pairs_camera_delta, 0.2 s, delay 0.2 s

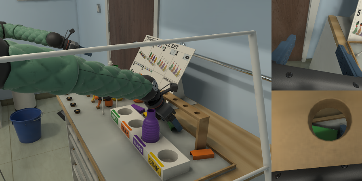R 136 123 944, 51 63 58, 51 32 -80, 86. L -280 -228 1473, 89 29 36, 24 37 -90, 78. Base. Camera 498, 0 -93 -38

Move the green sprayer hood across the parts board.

R: position x=+0 y=+0 z=+0 grip=-40 | L: position x=+0 y=+0 z=+0 rotation rx=+0.0 ry=+0.0 rz=+0.1 | base forward=+0 left=+0 turn_left=+0.0
